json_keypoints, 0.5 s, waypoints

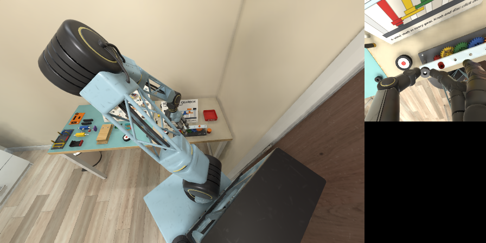R 473 -151 900, 0 1 -100, -85 -53 0, 19, tips 0 -22 175, 30 98 175, 0 20 177, -30 104 172. Base. Camera 0 155 1626, 50 -41 -77, -63 -78 0
{"arm": {"points": [472.8, -152.1, 1019.9, 489.1, -140.9, 900.0, 456.2, -161.3, 899.9], "thumb": [0.0, -22.5, 175.0], "index": [30.3, 98.1, 174.9], "middle": [0.0, 19.5, 176.7], "ring": [-30.3, 104.5, 172.3]}, "base": [0.0, 0.0, 0.000]}

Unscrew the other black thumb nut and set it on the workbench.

{"arm": {"points": [473.3, -153.0, 1020.9, 478.6, -142.1, 900.9, 466.8, -162.8, 900.9], "thumb": [0.0, -2.2, 167.2], "index": [30.3, 94.1, 175.9], "middle": [0.0, -8.4, 164.0], "ring": [-30.3, 99.2, 174.7]}, "base": [0.1, 0.0, 0.000]}
